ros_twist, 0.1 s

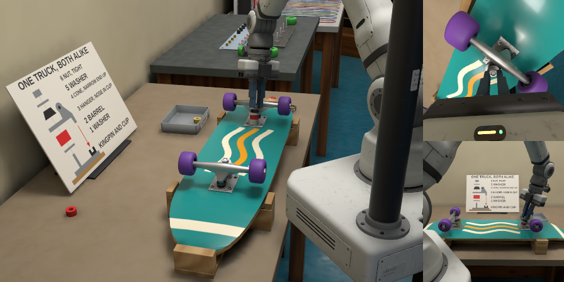R 555 55 955, -19 17 -97, 1 -98 -17, 13. Base. Camera -651 718 1489, 83 -36 -43, -41 -91 -3

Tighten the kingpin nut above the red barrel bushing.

twist: {linear: {x: 0.003, y: 0.012, z: 0.002}, angular: {x: -0.40, y: 0.34, z: -2.04}}
gripper: {position: 0.009}
cmd_vel: {linear: {x: 0.000, y: 0.000}, angular: {z: 0.00}}
